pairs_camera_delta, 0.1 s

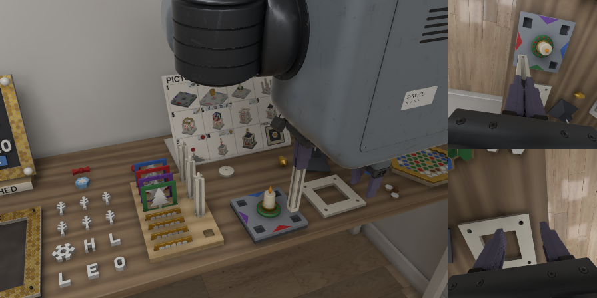R 396 106 1087, -2 83 55, 38 52 -76, 56. L 185 32 926, -2 83 55, -37 -52 77, 7. Base. Camera 749, 2 -83 -55

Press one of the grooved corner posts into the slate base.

R: position x=+0 y=+0 z=+0 rotation rx=+0.0 ry=+0.0 rz=+0.1 grip=+1 | L: position x=+11 y=+13 z=+13 rotation rx=-0.1 ry=-0.4 rz=-0.3 grip=-7 | base forward=+0 left=+0 turn_left=+0.0
